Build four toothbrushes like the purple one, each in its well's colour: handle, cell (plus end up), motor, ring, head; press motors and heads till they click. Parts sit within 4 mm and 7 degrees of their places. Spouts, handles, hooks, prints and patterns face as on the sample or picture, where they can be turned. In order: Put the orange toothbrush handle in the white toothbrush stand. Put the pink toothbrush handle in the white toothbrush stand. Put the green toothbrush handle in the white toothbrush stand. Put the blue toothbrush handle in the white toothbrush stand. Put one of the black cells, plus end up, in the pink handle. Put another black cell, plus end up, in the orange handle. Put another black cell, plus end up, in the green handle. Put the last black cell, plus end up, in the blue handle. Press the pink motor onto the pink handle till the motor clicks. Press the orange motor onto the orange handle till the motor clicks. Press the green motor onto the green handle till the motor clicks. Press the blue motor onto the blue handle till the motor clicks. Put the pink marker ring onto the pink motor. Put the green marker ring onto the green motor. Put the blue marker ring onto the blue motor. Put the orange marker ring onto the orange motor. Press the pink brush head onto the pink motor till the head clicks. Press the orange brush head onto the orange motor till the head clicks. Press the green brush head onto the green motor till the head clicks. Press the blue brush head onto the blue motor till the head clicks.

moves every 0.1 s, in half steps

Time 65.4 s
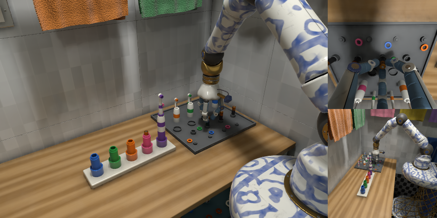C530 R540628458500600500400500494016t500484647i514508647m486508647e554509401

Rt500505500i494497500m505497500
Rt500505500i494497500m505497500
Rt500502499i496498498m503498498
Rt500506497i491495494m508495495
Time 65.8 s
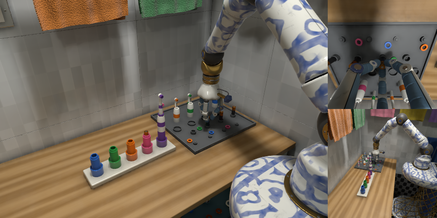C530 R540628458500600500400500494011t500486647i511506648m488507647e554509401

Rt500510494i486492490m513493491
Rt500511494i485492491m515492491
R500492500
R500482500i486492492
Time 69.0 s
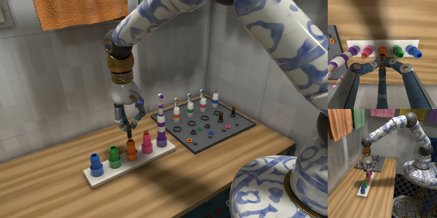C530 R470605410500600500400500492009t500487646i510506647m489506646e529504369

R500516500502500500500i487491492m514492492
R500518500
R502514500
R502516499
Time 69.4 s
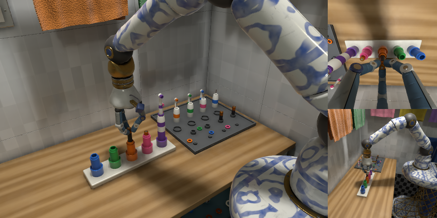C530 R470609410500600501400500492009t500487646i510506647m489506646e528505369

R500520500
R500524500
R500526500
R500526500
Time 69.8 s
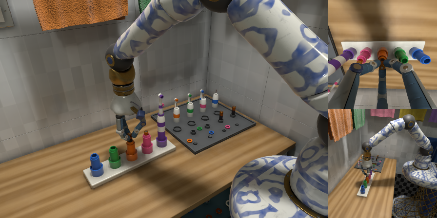C530 R470615410500600501400500492009t500487646i510506647m489506646e526507370

R500524500
R500514500
hold
hold
R502502500
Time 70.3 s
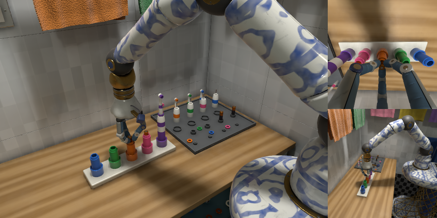C530 R470617410500600501400500492009t500487646i510505646m489506646e525509371

R502500500t500508496i491494495m510495494
Rt500503498i497498498m504498498
R500500500t500499500i501500500m499500500
Rt500499500i501500500m499501500
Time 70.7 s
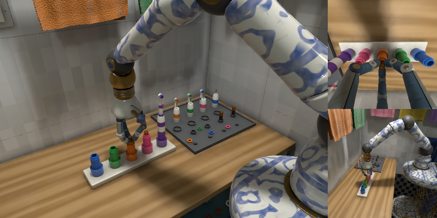C530 R470617410500600501400500492012t500486647i512506647m488506647e525509371

Rt500498500i501501500m499501500
Rt500498500i502501500m498501500
Rt500497500m498501500
Rt500499500i503502500
Rm499501500
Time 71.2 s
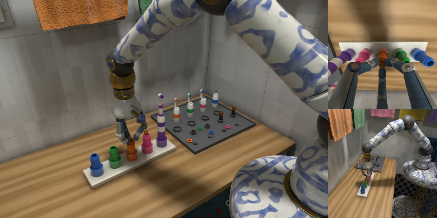C530 R470617410500600501400500492017t500483647i514507647m486508647e525509371

hold
R500496500t500498500i502502500m498502500
R500484500t500496500i504502500m496502500
R500472498t500496500i503502500
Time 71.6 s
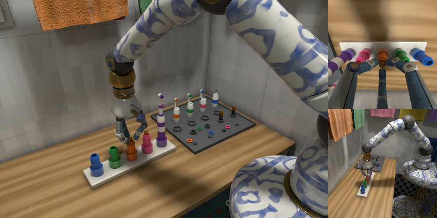C530 R470615410500600501400500492022t500481647i516509647m484509647e526508371

R507464489
R517464480m499501500
R534472461
R553484445
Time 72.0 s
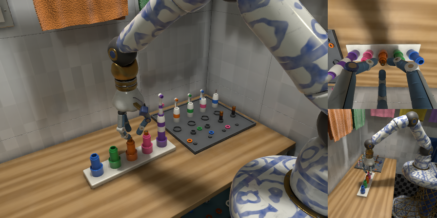C530 R474608405500600501400500492027t500479647i518510647m481510647e531502367

R574494444
R587500458499500498500
R594506486
R595508515
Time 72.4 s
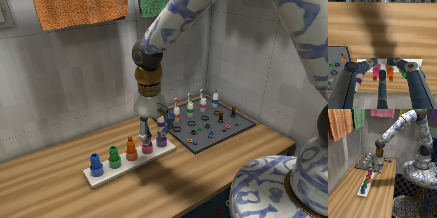C530 R489608397500600501400500492027t500479647i518510647m481511647e542492362

R588508542498502500500
R580508559
R573508572e516500529
R567508578
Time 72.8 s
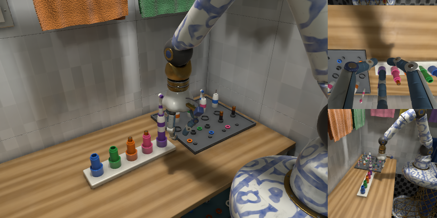C530 R510610409500600500400500493027t500479647i518510647m481511647e549490367

R562508581
R562508583
R559508585
R558508584
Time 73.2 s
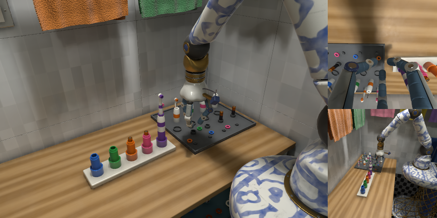C530 R521612425500600500400500493027t500479647i518510647m481511647e552493377

R557508586500502500500
R557508586
R558508584
R558508582
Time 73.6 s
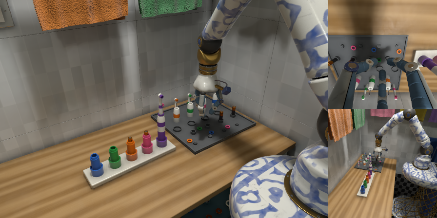C530 R535614446500600500400500494027t500479647i518510647m481511647e555498388

R560510581
R563514577e517534549
R562520567e516534545
R553526552
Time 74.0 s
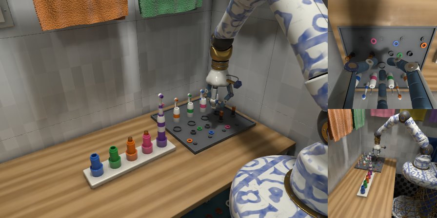C530 R549617463500600500400500494027t500479647i518510647m481511647e559505399

R537528534
R520526517
R509514506
R502504500
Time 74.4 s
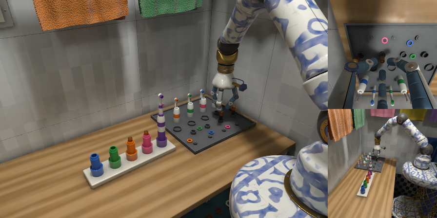C530 R554622468500600500400500494027t500479647i518510647m481511647e561510404

R500500498500500500500
hold
R500502500
R500510500
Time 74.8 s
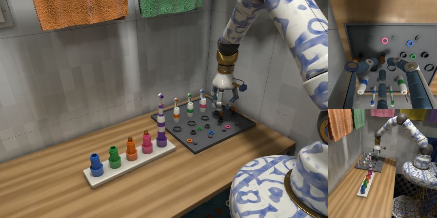C530 R554623468500600500400500494027t500479647i518510647m481511647e561510405

R500520500
R502524499
R502524499
R500516500
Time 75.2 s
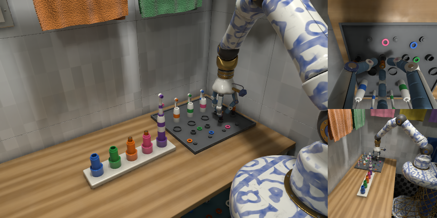C530 R555628468500600500400500494027t500479647i518510647m481511647e561512406

hold
hold
Rt500503500i497499500m503498500
Rt500505500i495497500m505497500
Rt500505500
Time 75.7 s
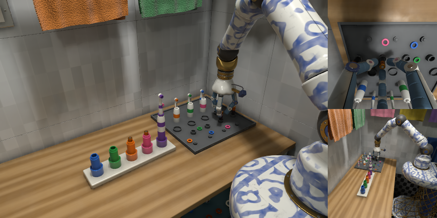C530 R555628468500600500400500494022t500481647i516510647m484509647e561513407

Rt500505500i495497500m505497500
Rt500505500i495497500m505497500
Rt500505500i495497500m505497500
Rt500501500i499499500m503498500
